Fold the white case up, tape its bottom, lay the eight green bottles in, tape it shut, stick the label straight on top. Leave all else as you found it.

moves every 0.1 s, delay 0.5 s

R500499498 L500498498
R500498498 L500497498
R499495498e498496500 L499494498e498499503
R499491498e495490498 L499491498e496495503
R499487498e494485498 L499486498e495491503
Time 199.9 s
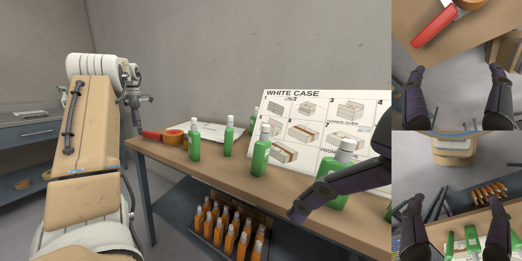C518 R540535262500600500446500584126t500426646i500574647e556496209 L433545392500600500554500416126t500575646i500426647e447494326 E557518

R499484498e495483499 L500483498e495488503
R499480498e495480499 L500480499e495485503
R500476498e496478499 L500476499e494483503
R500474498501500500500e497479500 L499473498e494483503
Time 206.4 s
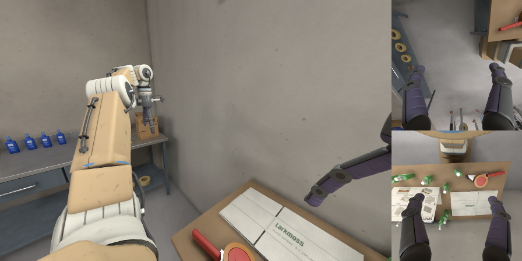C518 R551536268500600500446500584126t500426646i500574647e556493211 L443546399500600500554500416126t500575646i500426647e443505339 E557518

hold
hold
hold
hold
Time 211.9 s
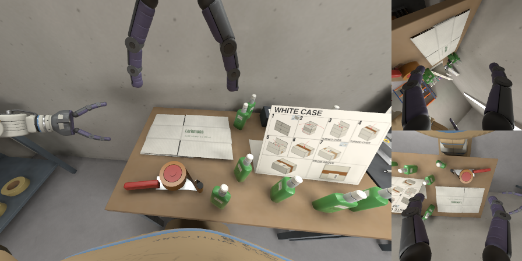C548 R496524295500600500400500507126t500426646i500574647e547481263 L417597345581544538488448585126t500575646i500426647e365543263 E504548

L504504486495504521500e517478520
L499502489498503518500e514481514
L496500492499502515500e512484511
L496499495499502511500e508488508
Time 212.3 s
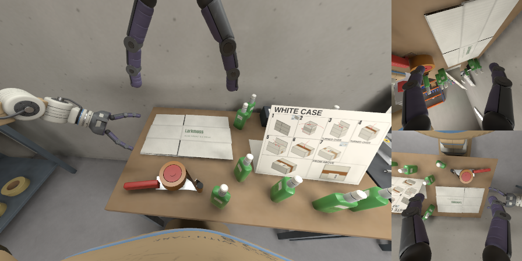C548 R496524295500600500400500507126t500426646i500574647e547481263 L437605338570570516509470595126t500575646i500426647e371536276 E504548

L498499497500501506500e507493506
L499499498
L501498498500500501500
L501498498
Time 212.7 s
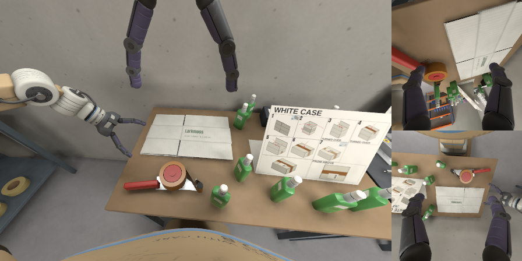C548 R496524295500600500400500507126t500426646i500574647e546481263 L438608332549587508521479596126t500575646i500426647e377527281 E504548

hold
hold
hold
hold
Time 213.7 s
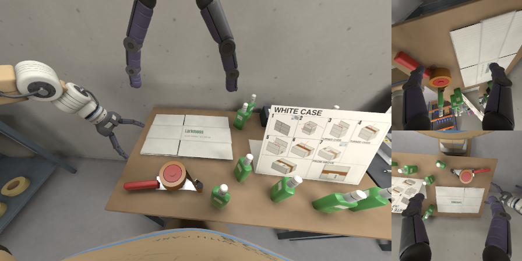C548 R496524295500600500400500507126t500426646i500574647e547481263 L436608331542591507523482595126t500575646i500426647e378526282 E504548

R507507504495517504500t500512500i500488500e508506513 L500500502t500488500i500512500
R510511507492526506500t500511500i500489500e513506515 L500501503501499501500t500489500i500511500
R512513509490533508500t500508499i500490499 L500501504t500492500i500511500
R513514509489535508500t500506500i500489500 L500501504501499501500t500494500i500511500
R513515509488537507500t500505500i500489500 L499500504t500495500i500511500
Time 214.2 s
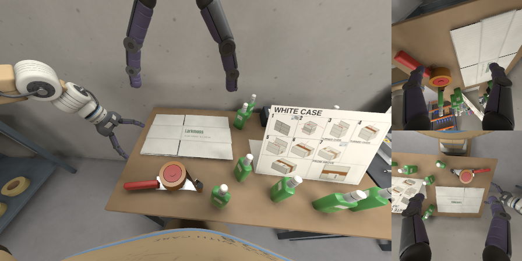C548 R496524295500600500400500508126t500426646i500573647e547482264 L437607331542591507523482595126t500574646i500426647e378525282 E504548

R512515509487536505500t500506500i500488500e518494500 L499501504501498501500t500494500i500511500
R511514509486535505500t500507500i500489500e522492497 L499501504t500493500i500511500
R512514510486535504500t500508500i500489500e525494499 L499501505501499501500t500493500i500511500
R513515510486536504500t500508500i500488500e527498502 L499501505502499501500t500492500i500511500
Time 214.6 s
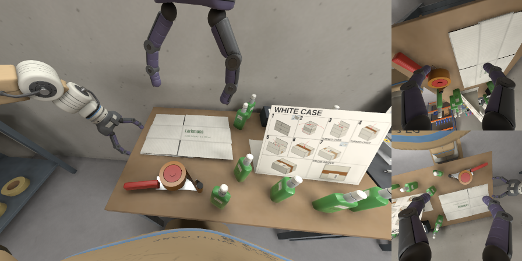C548 R499529298488599490412494547102t500440646i500558647e554481267 L436608333541591508523481596102t500560646i500442647e379526283 E504548

R513515510485535503500t500508500i500488500e528502506 L499501505t500492500i500512500
R512514509484535502500t500508500i500488500e530506510 L499501504501499500500t500492500i500512500
R512514509484534501500t500508500i500488500e532510512 L500500505501499501500t500492500i500512500
R512515509483534501500t500511500i500494500e533514514 L499501505501498501500t500491500i500513500
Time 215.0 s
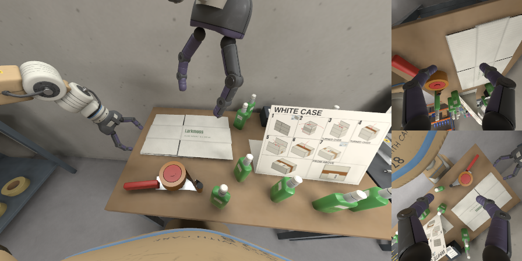C548 R503536303473594480448503585080t500448646i500544647e563479266 L435609336540591510521480596081t500552646i500455647e380526284 E504548

R513515509482534501500t500512500i500494500e531517514 L499501505501498501500t500488500i500513500
R512515509482534500500t500512500e527517512 L499501504501499501500t500488500i500513500
R512515508481534500500t500503499i500493498e525517511 L499501504502499501500t500487499i500511499
R511514508480533500500t500513496i500478492 L499500504t500487499i500506499
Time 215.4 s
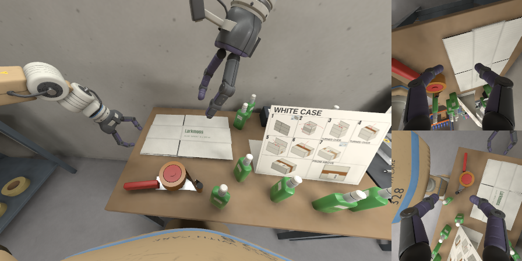C548 R507542307458588476495524597056t500458646i500531647e575481270 L434611338539591512520479596057t500542646i500469647e380527285 E504548

R512514509480533500500t500505499i500494498 L499501504501499501500t500487500i500504500
R512515509480533500500t500515496i500484494 L500501505501499501500t500491500i500501500
R512515509479533501500t500498502i500512504 L500501505501498501500t500494497i500514495
R511514509479532501500t500496502 L500500505t500496500i500501500
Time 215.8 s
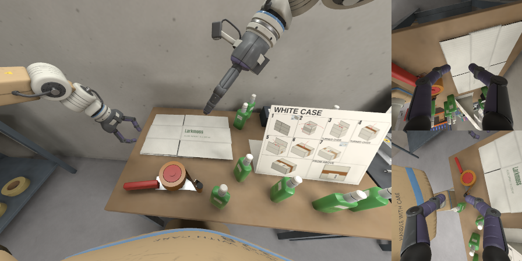C548 R511549312446581477539548578035t500472646i500524647e588487274 L433611341538592514518478596028t500528647i500484647e381527285 E504548

R511514508478531500500 L499500504501499501500t500491497i500513495
R511515508478531500500 L499501504502499501500t500482492i500522487
R511514508478531501500 L499501505t500501501i500495502
R511514508478531501500 L499501505501499501500
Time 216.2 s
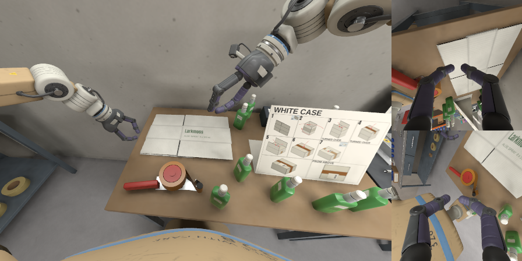C548 R515556316436575483567566534009t500483643i500508642e598495277 L433613343536592516517477596009t500514646i500489647e382527287 E504548

R511514509477531501500 L499501504501499501500t500503502i500492503
R511514509477531502500e512515500 L499501504501499501500i500496501
R510514508478531502500 L499501505501499501500
R510515508477531502500 L499501505502498501500
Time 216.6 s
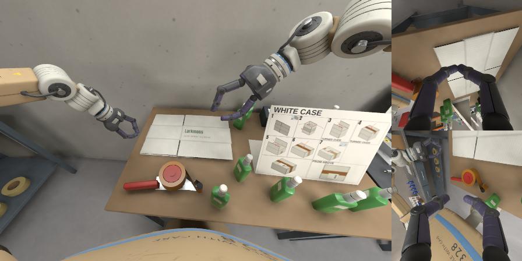C548 R519562321429570491570568480028t500477646i500522646e606503278 L432614346535592518516475596000t500508644i500497644e382528287 E504548

R511514508478531502500 L499500504
R511515509477531502500 L499501504501499501500
R510515509477532503500 L499501505501499501500
R510515509478532504500 L499501505501499501500
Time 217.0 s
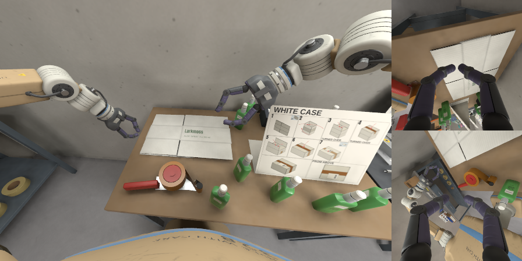C548 R523569325425567501547554430029t500477646i500522646e612509278 L431615348534592519515475596005t500511646i500489647e384528289 E504548

R510515508479531504500 L499500505501499501500
R510514509478532504500e502507501 L499501504501499501500
R510515509479532504500 L499501504502499501500
R510515509479533504500 L498501505502499501500
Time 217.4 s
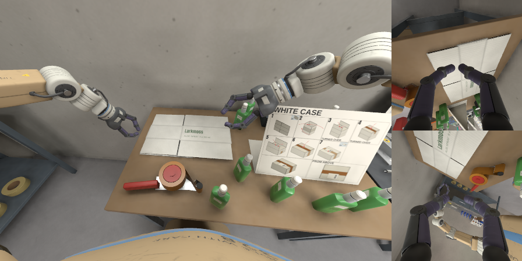C548 R527575330426567512508526404029t500477646i500522646e616516277 L430616351532592521513473595006t500511646i500489647e384529290 E504548

R510515509480532505500 L498501505501499501500
R511515510480533505500 L499501504501499501500
R511515510482533505500 L499501504501499501500
R510515510482534505500e494505507 L499501505501498501500
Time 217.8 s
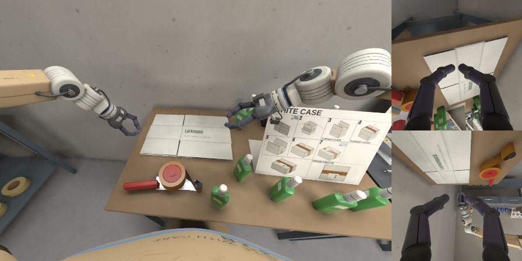C548 R532582335431568524462494408029t500477646i500522646e618519277 L430617353531592523512472595006t500511646i500489647e385530291 E504548

R509516510483534506500e492504508 L499501504
R510516510484535506500e489504510 L499500504502499501500
R510516510485536506500 L499501505
R510516510486536506500 L499501505501499501500
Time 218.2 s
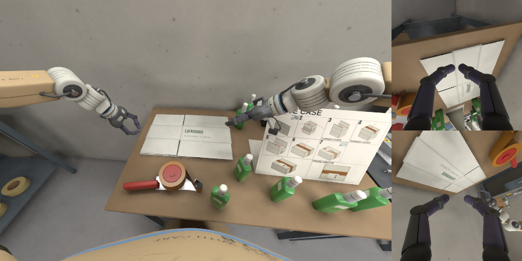C548 R536589339440572534427467441029t500477646i500522646e618523278 L429618356529592525511471595006t500511646i500489647e387530292 E504548

R511517511487536506500 L498501504501499501500
R511516511488536506500 L498501504501499501500
R511517511490537506500 L499501504501499501500
R511517512491538506500e478509514 L499501505501499501500
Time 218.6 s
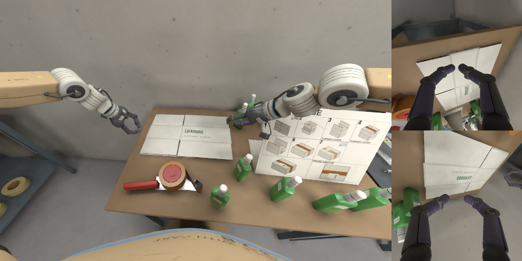C548 R541597344453577543413452492029t500477646i500522646e614525282 L428619358528592527510469595006t500511646i500489647e388531293 E504548

R511518512493538506500e476509514 L499500505502499501500
R511518512494538505500e473511514 L499500504502499501500
R511519512496538505500e471514514 L499500504501499501500
R512519512498538505500e471517513 L499501504501499501500
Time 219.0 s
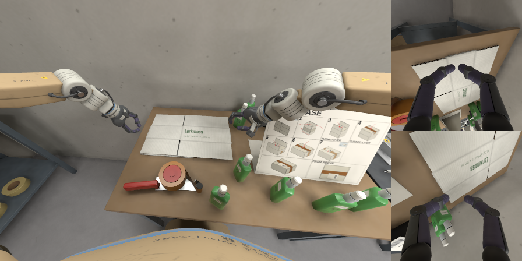C548 R546605350470583548428448545029t500477646i500522646e608529287 L427620361526592528509469594006t500511646i500489647e389532294 E504548

R510515511500531504500e474513510 L500500504501499501500
R508511507500524503500e479513507 L500500502
R505506503500514501500e486508505
hold
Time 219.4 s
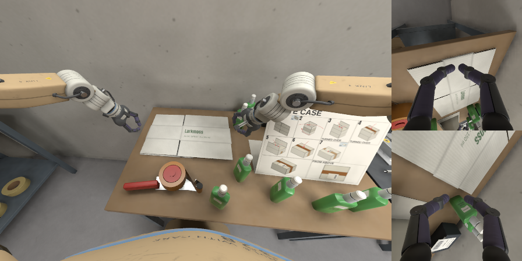C548 R551613356490586550467450580029t500477646i500522646e598534292 L427621363525592530508467594006t500511646i500489647e391533295 E504548

hold
hold
hold
hold
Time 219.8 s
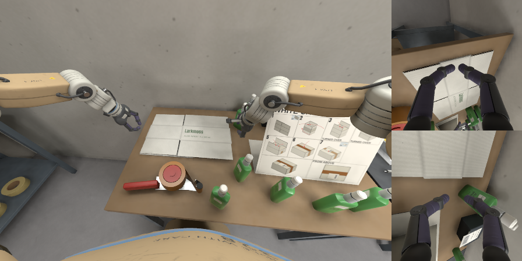C548 R555619360506587549505450587029t500477646i500522646e591538295 L426621365524592531508466594006t500511646i500489647e392533295 E504548

R501498498
R501497498
L501498499
hold
R501499498
hold
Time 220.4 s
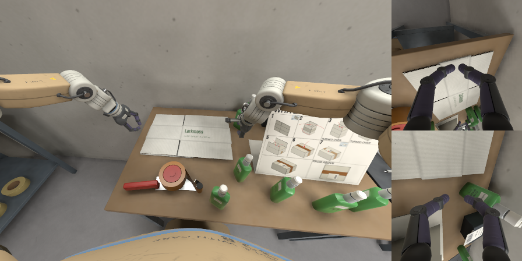C548 R555619360507587549506450586029t500477646i500522646e590538295 L426622365524592531508466594006t500511646i500489647e392533295 E504548

R500507498500500501500 L502507498
R500523498 L503522498
R499532498501499501500 L504530498
R498530499501499502500 L505529499
R497520499501499503500 L507520499
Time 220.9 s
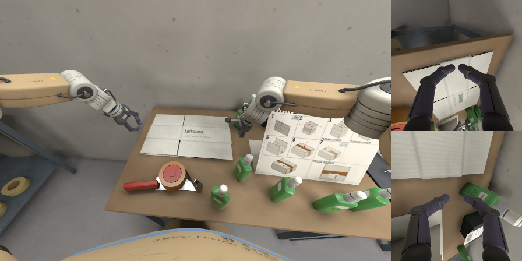C548 R555619360507587549506450586029t500477646i500522646e590538295 L426622365524592531508466594006t500511646i500489647e392533295 E504548

R496513498501498503500 L507512497
R495507499501498504500 L508505497
R493502499500497505500 L509501497
R492499499500497506500e501500500 L510499498
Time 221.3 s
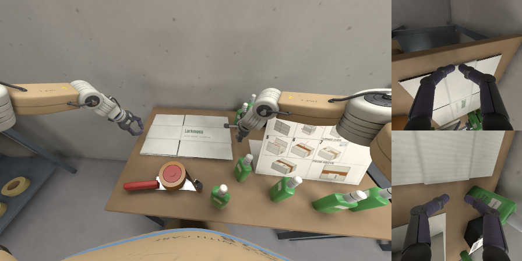C548 R554630360505587550507450586029t500477646i500522646e590545295 L428633365524592531508467594006t500511646i500489647e395540297 E504548

R492499499501497506500 L509499498
R493499500501498504500t500498501 L508499498
R492499499 L509498498
R492498499500499502500t500497501 L509498499i500497502
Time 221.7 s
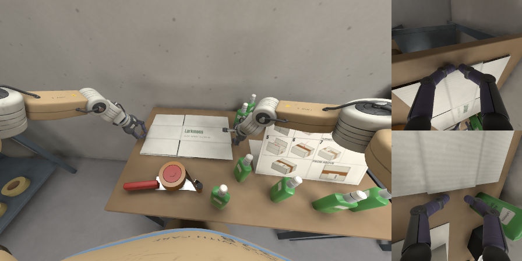C548 R551634360499587550507450586028t500478646i500522646e591549294 L431637365524592531508466594004t500511646i500490646e396542298 E504548

R491496499 L510498499
R491494499t500496501 Li500496502
R491492499 Li500496503
R491489499t500498501 L508498499
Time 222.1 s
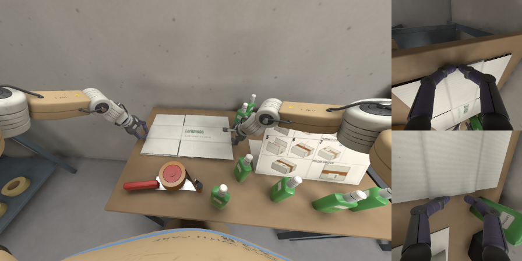C548 R550635360495586550506450586028t500478645i500522646e592548294 L432637365522592531507466594003t500511646i500491645e397542299 E504548

R491487498 L507498499i500495503
R491484498 L505499499
R491480499 L503499499i500494502
R491476499t500501500 L502499499500501497500
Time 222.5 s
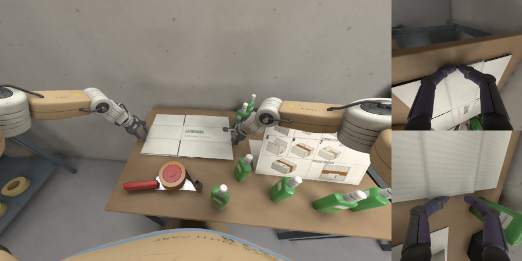C548 R550633360494586550506450586031t500475646i500522646e592547294 L432637365522592531507466594003t500511646i500491646e397542299 E504548

R491473499 L501499498500501496500
R491477499 L501499498500501496500i500494502
R493486499
Rt500500499
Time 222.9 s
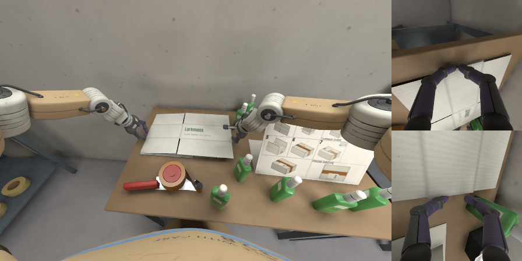C548 R549628360494586550506450586031t500475647i500522646e593544294 L431636365522592531508466594004t500511646i500491646e397542298 E504548

hold
Li500494503
R495490499500499503500 L504499498500501498500
R492476499501497506500e507488498 L506500498500502495500i500493503
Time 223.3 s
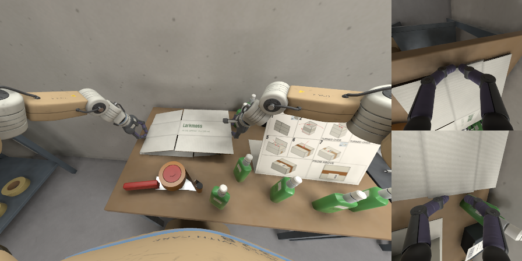C548 R547620360493586550506450586030t500476647i500522646e593540294 L431636365526591531507466594005t500511646i500490646e395543298 E504548

R491464499501496509500e512482497 L511500498500503493500
R491460499501495511500 L518500497500503492500
R492462500500494511500t500499501 L523500497499503491500
R492466501498494511500 L524500496499503491500
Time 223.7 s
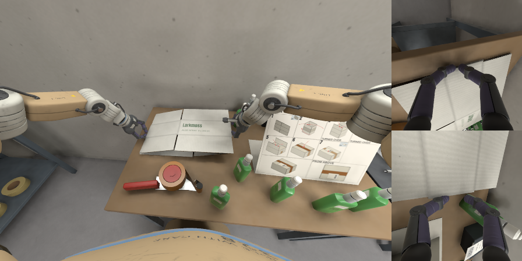C548 R547619360492586550506450586029t500477645i500522646e594540294 L430636365527591531507466594005t500511646i500490647e395543297 E504548

R490471501496495511500 L525500497499503491500
R487476501496495512500 L527500496499504491500i500492503
R483483501496496510500t500498501 L528500496500504492500
R480488501495497505500t500496502 L529501496500503492500
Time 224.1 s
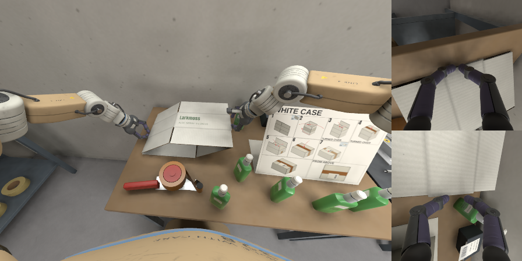C548 R544604361478584550506450586029t500477645i500522646e601533291 L436636365537588529507466594005t500511646i500490646e395545297 E504548

R478491502495499502500t500497501 L526501497500503492500
R476493501495500501500t500498501 L523501496499503491500
R474495501497500503500 L520501496499503491500
R471498501499498506500 L514501497499503492500
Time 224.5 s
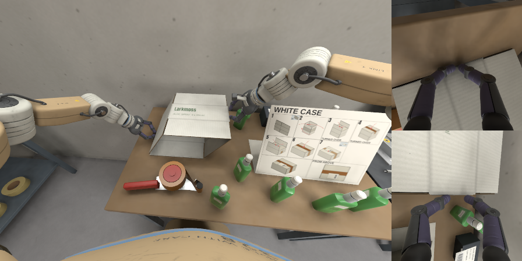C548 R539595361462582543507456589028t500478646i500522646e602531290 L445636364549583526508466594005t500511646i500490647e397548298 E504548

R468499501500496509500t500499500e485506505 L509501498500503493500
R468499501501496509500t500500499 L505501498500503493500
R469497501501497508500 L503500498500502494500i500491503
R472494501501498506500 L502500497500502496500
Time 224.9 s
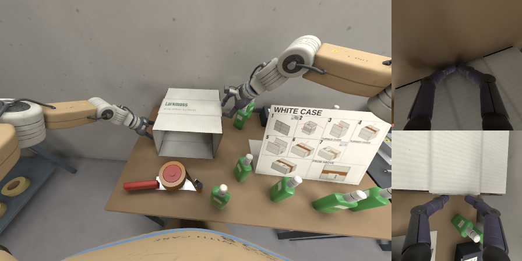C548 R529592362459583538507462592031t500475647i500523646e593529294 L454636364559577524507466594005t500511646i500490647e399552298 E504548

R474494501501499504500t500501500 L501500497500501498500
R473497500 L502500497500501499500
R476499500500500502500 L494497498500500501500
R484501499500499502500 L481492499500499504500
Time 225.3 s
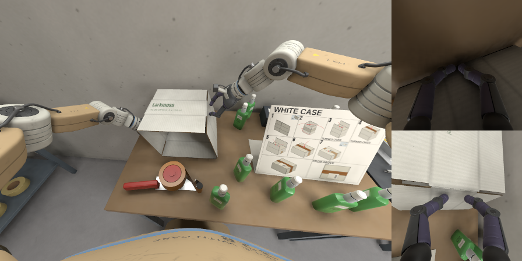C548 R515592363448578535507463593031t500475646i500523646e586532296 L456636364567571521507466594005t500511646i500490647e400556298 E504548

R491503499501499502500 L466486500501497508500i500493502
R491505499501499503500 L459479501501497510500i500498500
R489507499501499504500 L456474502501496511500i500505498
R487510499500499505500 L456471502501495513500i500507498e487466495
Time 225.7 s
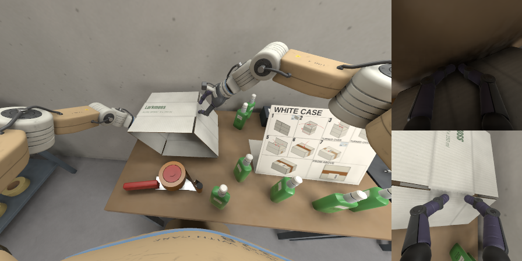C548 R504590364445576535507463593030t500477646i500523646e578533297 L455636363569570520507466594006t500511646i500488647e400556298 E504548

R486510500500499504500 L460469501501496513500i500506498e490467497
R486511499t500498500 L465467501501496512500
R487511499 L472468500500496511500
R489511499501500500500 L480469500500497509500
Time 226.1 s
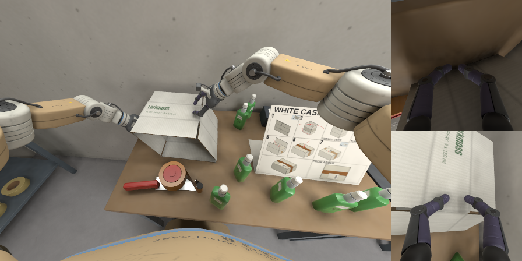C548 R499593365441573534507463592029t500477646i500523646e575536297 L439629365558578524507465594011t500511646i500483648e392547295 E504548

R492508499 L486473500500498507500
R497504498 L492478500500499505500
L497485499
Rt500497501
